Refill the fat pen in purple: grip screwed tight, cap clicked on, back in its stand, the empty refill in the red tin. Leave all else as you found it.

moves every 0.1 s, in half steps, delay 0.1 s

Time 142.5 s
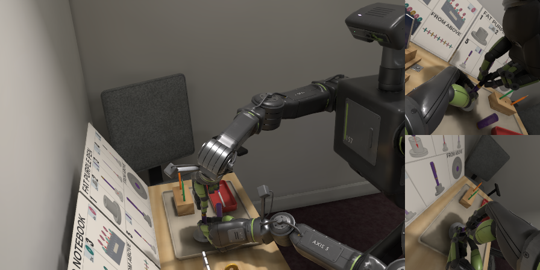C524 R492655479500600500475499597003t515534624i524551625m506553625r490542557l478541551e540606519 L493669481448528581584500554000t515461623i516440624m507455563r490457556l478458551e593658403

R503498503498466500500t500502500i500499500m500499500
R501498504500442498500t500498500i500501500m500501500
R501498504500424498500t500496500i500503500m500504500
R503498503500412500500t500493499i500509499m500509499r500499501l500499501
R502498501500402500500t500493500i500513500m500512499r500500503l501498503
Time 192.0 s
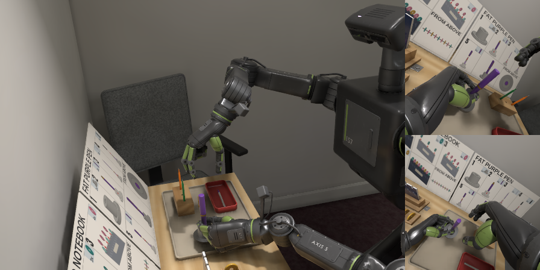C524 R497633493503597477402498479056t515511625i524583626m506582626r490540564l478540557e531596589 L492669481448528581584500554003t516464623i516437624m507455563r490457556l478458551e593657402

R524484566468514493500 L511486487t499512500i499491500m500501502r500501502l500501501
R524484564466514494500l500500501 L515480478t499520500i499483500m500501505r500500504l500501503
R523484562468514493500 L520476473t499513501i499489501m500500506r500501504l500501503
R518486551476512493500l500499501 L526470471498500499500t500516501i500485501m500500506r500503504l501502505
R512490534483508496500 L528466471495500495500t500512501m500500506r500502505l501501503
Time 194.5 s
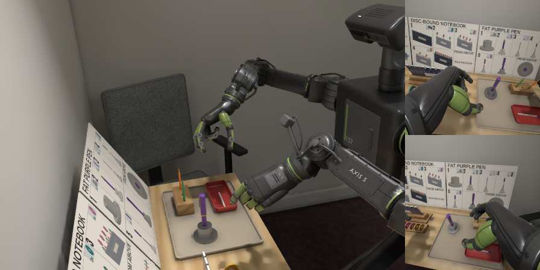C524 R503628512503582443400501495060t515509625i524584625m506584625r490540566l479539560e544604614 L519638460466577554584500554040t515491625i515416625m507457574r490460566l479461560e598615384

done
